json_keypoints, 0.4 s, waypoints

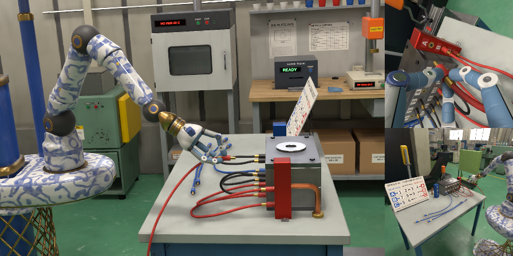R 621 -253 1034, 78 -20 -59, -57 13 -81, 10, tips 0 -17 142, 9 3 143, -11 5 144. Base. Camera 605 -1731 1525, -4 97 -26, 100 3 -6
{"arm": {"points": [526.8, -228.6, 1104.0, 629.3, -255.1, 1045.6, 612.3, -251.1, 1021.5], "thumb": [0.0, -17.0, 142.4], "index": [9.2, 3.4, 143.4], "middle": [-10.8, 5.1, 143.7]}, "base": [0.0, 0.0, 0.000]}

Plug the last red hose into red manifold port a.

{"arm": {"points": [578.2, -249.3, 1053.4, 691.1, -263.6, 1013.1, 679.9, -262.4, 989.8], "thumb": [0.0, -9.5, 138.7], "index": [-11.9, -2.5, 129.4], "middle": [11.2, -2.9, 128.6]}, "base": [0.0, -0.2, 0.000]}
